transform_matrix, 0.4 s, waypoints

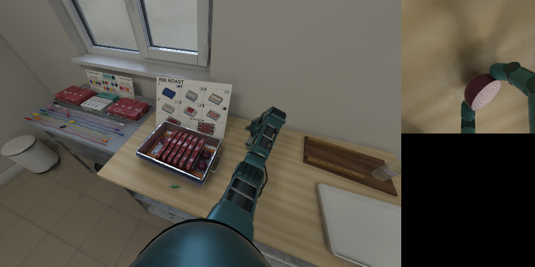R 587 -282 35, -10 -1 -100, -99 -10 10, 107, tips 0 -116 131, 33 19 154, -28 16 153. Base. Head 0 47. Camera 110 0 639, 68 0 -73, 0 -100 0
matrix: 0.103 -0.990 -0.097 0.587 -0.995 -0.103 -0.013 -0.282 0.002 0.098 -0.995 0.035; gripper: 0.107; thumb: 0.000 -0.116 0.131; index: 0.033 0.019 0.154; middle: -0.028 0.016 0.153
base: 0.000 0.000 0.000
head: -0.001 0.821

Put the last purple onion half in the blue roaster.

matrix: 0.158 -0.973 0.171 0.584 -0.988 -0.155 0.027 -0.281 0.000 -0.173 -0.985 0.044; gripper: 0.093; thumb: 0.000 -0.115 0.131; index: 0.028 0.016 0.153; middle: -0.023 0.014 0.151
base: 0.000 0.000 0.001
